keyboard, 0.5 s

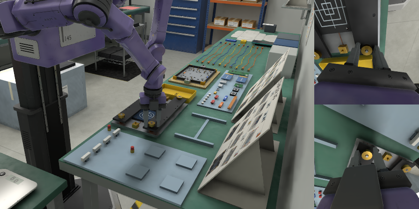R 2 546 961, 0 100 0, -99 0 -15, 35. L 5 548 1283, 0 100 0, -74 0 68, 35. Base. Camera 597, 2 44 90, 100 -4 0

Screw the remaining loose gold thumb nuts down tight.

R> w1 q57 L> f1 q24
